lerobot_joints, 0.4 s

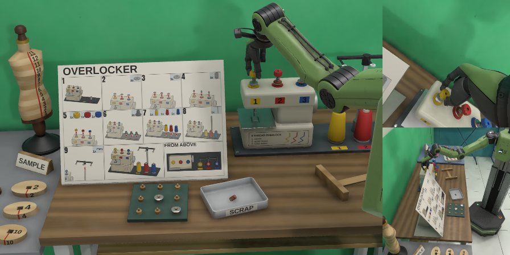R joints 55 30 61 -86 29, 657 -494 241, 0 0 -100, 65 -76 0, 4, tips 3 33 125, 26 58 126, 7 45 69, -10 41 62. Torso joints 770. Base. Camera -72 757 856, 54 -69 -48, -80 -60 -3
{"j1.pos": 54.8, "j2.pos": 30.3, "j3.pos": 60.6, "j4.pos": -85.9, "j5.pos": 29.0, "grip.pos": 4, "thumb_x.pos": 3.2, "thumb_y.pos": 32.9, "thumb_z.pos": 124.8, "index_x.pos": 26.4, "index_y.pos": 58.3, "index_z.pos": 126.1, "middle_x.pos": 6.6, "middle_y.pos": 44.9, "middle_z.pos": 68.8, "ring_x.pos": -10.1, "ring_y.pos": 41.3, "ring_z.pos": 61.9, "t1.pos": 770.5, "forward.pos": 0.0, "left.pos": 0.0, "turn_left.pos": 0.0}

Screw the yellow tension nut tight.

{"j1.pos": 54.7, "j2.pos": 30.3, "j3.pos": 60.9, "j4.pos": -86.1, "j5.pos": 29.1, "grip.pos": 0, "thumb_x.pos": 17.2, "thumb_y.pos": 40.3, "thumb_z.pos": 122.3, "index_x.pos": 17.6, "index_y.pos": 51.2, "index_z.pos": 122.3, "middle_x.pos": 6.7, "middle_y.pos": 45.0, "middle_z.pos": 68.5, "ring_x.pos": -10.1, "ring_y.pos": 41.4, "ring_z.pos": 61.6, "t1.pos": 770.5, "forward.pos": 0.0, "left.pos": 0.0, "turn_left.pos": 0.0}
